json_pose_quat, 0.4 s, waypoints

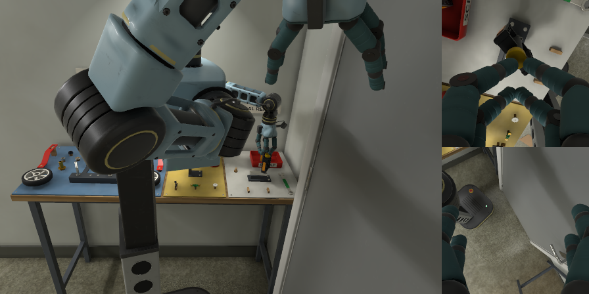R 140 -398 658, 43 29 -86, 71 -70 12, 112, tips 19 -66 131, 19 66 131, -19 66 131, -19 -66 131. L 449 251 152, 0 0 -100, 6 -100 0, 4, tips 19 15 131, 19 -5 130, -19 -6 131, -19 7 131. Base. Camera -113 -715 731, 31 83 -46, 95 -32 6
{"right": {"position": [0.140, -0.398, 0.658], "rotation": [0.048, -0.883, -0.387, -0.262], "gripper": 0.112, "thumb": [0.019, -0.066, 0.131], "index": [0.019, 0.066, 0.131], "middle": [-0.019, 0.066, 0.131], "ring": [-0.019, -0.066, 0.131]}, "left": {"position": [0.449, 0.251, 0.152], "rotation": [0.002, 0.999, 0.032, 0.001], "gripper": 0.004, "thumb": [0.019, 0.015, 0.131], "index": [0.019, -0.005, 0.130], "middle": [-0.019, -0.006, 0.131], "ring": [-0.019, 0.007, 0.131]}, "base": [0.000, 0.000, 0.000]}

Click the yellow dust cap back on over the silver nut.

{"right": {"rotation": [0.049, -0.883, -0.387, -0.262]}, "left": {"position": [0.448, 0.251, 0.147], "gripper": 0.000, "thumb": [0.019, 0.007, 0.131], "index": [0.019, -0.004, 0.131], "middle": [-0.019, -0.004, 0.131], "ring": [-0.019, 0.004, 0.131]}}
